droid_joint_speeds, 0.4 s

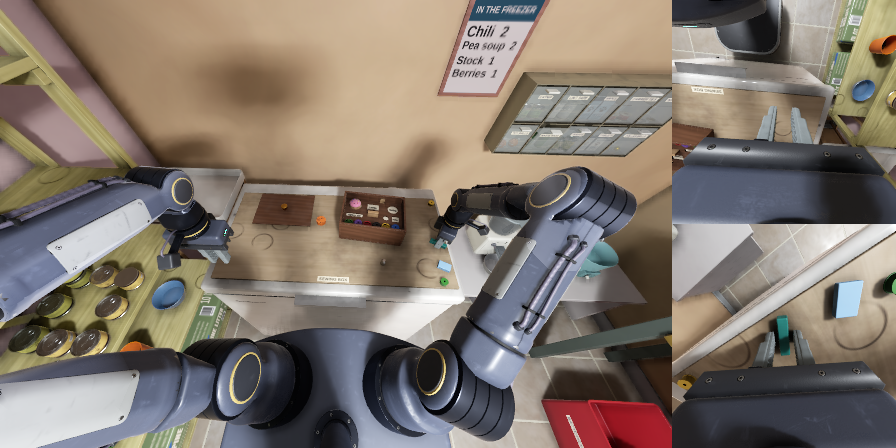R joints 19 45 -2 86 -25 44 -64, 506 -364 31, 0 0 -100, -88 47 0, 26. L joints -1 -10 -4 121 -22 70 5, 293 288 263, 0 0 -100, 1 100 0, 20. Torso joints 581. Base. Head 2 53. Camera 46 2 737, 60 2 -80, 4 -100 0

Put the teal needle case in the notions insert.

[0.00, 0.00, 0.00, 0.00, 0.00, 0.00, 0.00, 0.91, 0.00, 0.00, 0.00, 0.00, 0.00, 0.00, 0.00, 0.82, 0.000, 0.000, 0.000, 0.000, 0.00, 0.00]
